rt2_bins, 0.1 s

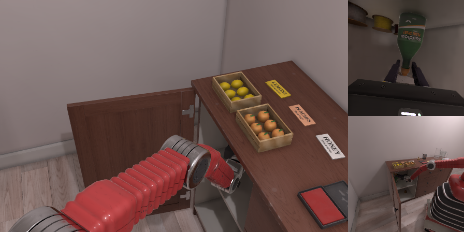R 924 -147 151, 99 -13 -5, 13 99 0, 41. Camera -203 -334 1190, 68 33 -65, 44 -90 0

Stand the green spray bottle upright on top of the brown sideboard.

0 133 127 128 128 128 128 173
